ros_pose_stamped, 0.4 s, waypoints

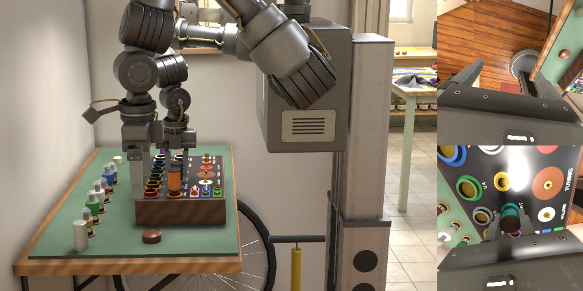R 357 -157 112, 0 0 -100, -100 0 0, 35. L 388 359 273, 0 0 -100, 0 -100 0, 110. Base. Camera 247 1381 644, 0 -96 -29, -100 1 -2
right_pose: {position: {x: 0.3573, y: -0.1566, z: 0.1124}, orientation: {x: 0.707, y: -0.707, z: 0.002, w: 0.000}}
right_gripper: {position: 0.0346}
left_pose: {position: {x: 0.3883, y: 0.3586, z: 0.2725}, orientation: {x: 1.000, y: 0.000, z: -0.001, w: 0.000}}
left_gripper: {position: 0.1100}
base: {forward: 0.0000, left: 0.0000, turn_left: 0.000}

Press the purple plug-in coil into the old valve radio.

right_pose: {position: {x: 0.3574, y: -0.1566, z: 0.1122}, orientation: {x: 0.708, y: -0.706, z: 0.001, w: -0.001}}
right_gripper: {position: 0.0476}
left_pose: {position: {x: 0.3878, y: 0.3584, z: 0.2732}, orientation: {x: 1.000, y: 0.000, z: 0.000, w: 0.000}}
base: {forward: -0.0001, left: 0.0000, turn_left: -0.001}
